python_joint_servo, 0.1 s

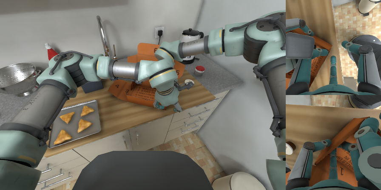R joints 109 17 -125 88 -98 86 133, 534 -136 68, -1 -17 -98, 9 98 -17, 4, tips 0 -14 145, 6 6 144, -6 4 143. L joints 90 6 -88 109 -136 93 -64, 437 -125 104, 24 -30 -92, -77 -64 0, 44, tips 0 34 147, 6 -22 140, -29 -17 147. Torso joints 402. Base. Head 0 47. Camera 107 -2 527, 68 0 -73, 0 -100 0
right.servo_j([1.909, 0.295, -2.180, 1.541, -1.709, 1.500, 2.313])
right.gripper.move(0.004)
right.move_thumb(0.000, -0.014, 0.145)
right.move_index(0.006, 0.006, 0.144)
right.move_middle(-0.006, 0.004, 0.143)
left.servo_j([1.566, 0.103, -1.539, 1.899, -2.374, 1.631, -1.114])
left.gripper.move(0.044)
left.move_thumb(0.000, 0.034, 0.147)
left.move_index(0.006, -0.022, 0.140)
left.move_middle(-0.029, -0.017, 0.147)
torso.move(0.402)
base.move(0.000, 0.000, 0.000)
head.move(-0.001, 0.818)

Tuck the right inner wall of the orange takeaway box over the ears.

right.servo_j([1.908, 0.297, -2.178, 1.543, -1.709, 1.497, 2.316])
right.gripper.move(0.000)
right.move_thumb(0.000, -0.010, 0.142)
right.move_index(0.002, 0.001, 0.141)
right.move_middle(-0.003, 0.002, 0.141)
left.servo_j([1.571, 0.097, -1.544, 1.892, -2.372, 1.639, -1.114])
left.gripper.move(0.051)
left.move_thumb(0.000, 0.033, 0.147)
left.move_index(0.030, -0.018, 0.147)
left.move_middle(-0.029, -0.017, 0.146)
head.move(-0.003, 0.818)
